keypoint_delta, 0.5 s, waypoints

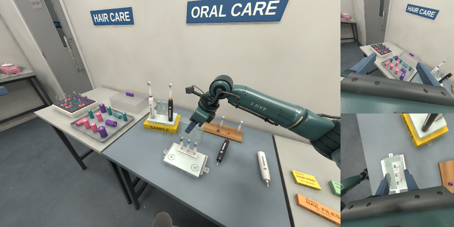R 83 336 390, -35 92 17, 45 0 89, 37. L -483 129 271, -16 19 97, 98 -4 18, 110. Base. Head -3 34. Camera 521, 0 57 82, 100 0 0

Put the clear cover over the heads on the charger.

R497541497502501505501502495 L500500500 B500500500
